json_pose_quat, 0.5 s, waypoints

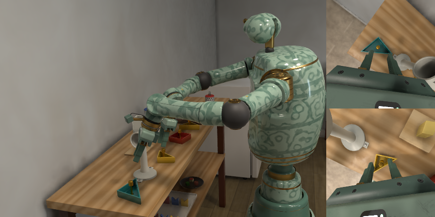R 540 109 92, 28 14 -95, 45 -89 0, 40. L 586 397 159, 44 7 -90, 19 -98 2, 40. Base. Camera 275 1587 709, 16 -94 -29, -99 -14 -7
{"right": {"position": [0.540, 0.109, 0.092], "rotation": [0.035, -0.961, -0.227, -0.153], "gripper": 0.040}, "left": {"position": [0.586, 0.397, 0.159], "rotation": [0.013, -0.969, -0.095, -0.228], "gripper": 0.040}, "base": [0.000, 0.000, 0.000]}

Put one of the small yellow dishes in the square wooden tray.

{"right": {"position": [0.541, 0.109, 0.090], "rotation": [0.035, -0.961, -0.227, -0.154]}, "left": {"position": [0.617, 0.414, 0.094], "rotation": [0.020, -0.966, -0.111, -0.232]}}
